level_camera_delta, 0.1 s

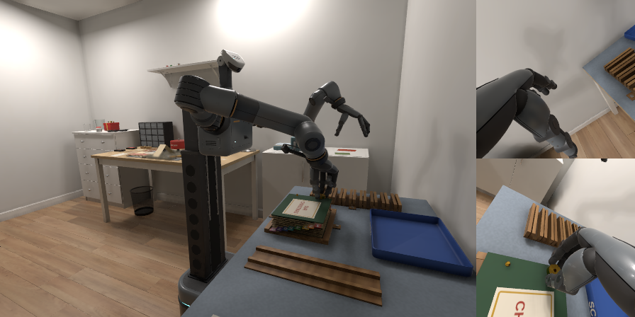R 264 276 775, -2 100 0, 76 1 65, 17, tips 17 30 123, 25 62 125, 6 64 125, -13 42 57. L 503 115 1098, 0 100 0, -89 0 46, 96, tips 17 13 122, 29 -106 123, 6 -107 125, -18 -107 121. Base. Camera 348, -1 19 98, 100 3 0

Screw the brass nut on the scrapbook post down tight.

R500501499499534499485t501511497i500494498m500492497r500499500 L500500500500500500500 B500500500
